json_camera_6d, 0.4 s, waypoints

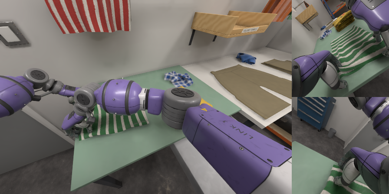R -284 160 437, 0 71 70, -96 19 -19, 39, tips 15 20 125, 21 74 126, 4 74 126, -13 74 121. L -350 47 552, 0 71 71, -93 26 -26, 44, tips 15 -18 124, 21 -77 125, 4 -77 125, -12 -77 122. Base. Head 0 45. Camera 1249, 0 -71 -71
{"right": {"position": [-0.284, 0.160, 0.437], "rotation": [0.265, 0.679, -0.685, -0.964, 0.189, -0.186], "gripper": 0.039, "thumb": [0.015, 0.020, 0.125], "index": [0.021, 0.074, 0.126], "middle": [0.004, 0.074, 0.126], "ring": [-0.013, 0.074, 0.121]}, "left": {"position": [-0.350, 0.047, 0.552], "rotation": [0.363, 0.658, -0.660, -0.932, 0.256, -0.258], "gripper": 0.044, "thumb": [0.015, -0.018, 0.124], "index": [0.021, -0.077, 0.125], "middle": [0.004, -0.077, 0.125], "ring": [-0.012, -0.077, 0.122]}, "base": [0.000, 0.000, 0.000], "head": [-0.001, 0.784]}

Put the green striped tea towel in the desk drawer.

{"right": {"position": [-0.281, 0.120, 0.398], "rotation": [0.265, 0.679, -0.685, -0.964, 0.189, -0.186], "gripper": 0.052, "thumb": [0.015, 0.013, 0.125], "index": [0.021, 0.080, 0.126], "middle": [0.004, 0.081, 0.126], "ring": [-0.013, 0.081, 0.121]}, "left": {"position": [-0.352, 0.009, 0.513], "rotation": [0.363, 0.658, -0.660, -0.932, 0.256, -0.258], "gripper": 0.052, "thumb": [0.015, -0.014, 0.124], "index": [0.021, -0.081, 0.125], "middle": [0.004, -0.081, 0.125], "ring": [-0.012, -0.080, 0.121]}, "base": [0.000, 0.000, 0.000], "head": [-0.002, 0.783]}
